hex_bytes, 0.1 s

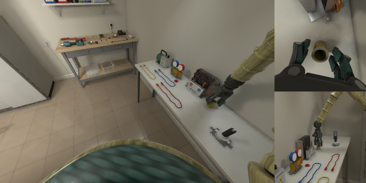R 618 595 452, 0 100 1, 97 0 -25, 70. Camera 1506, 0 72 69, 100 0 0

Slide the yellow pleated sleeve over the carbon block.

800800800800800800ADA
